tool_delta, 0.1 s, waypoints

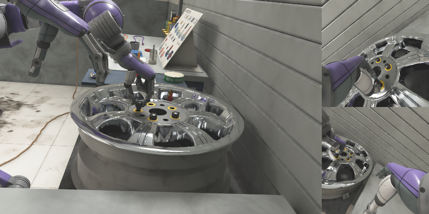R -154 154 508, 0 100 0, 100 0 9, 96, tips 15 -12 123, 21 106 124, 4 106 125, -13 107 122. L -32 297 775, 0 100 0, -100 0 -8, 7, tips 15 -31 124, 16 -62 125, 7 -44 63, -10 -43 56. Base. Camera 1197, 4 37 93, 99 -10 0

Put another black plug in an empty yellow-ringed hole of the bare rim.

R500501500 L500500508500500500493t501486496i502513496m500501501r500501500 B500500500
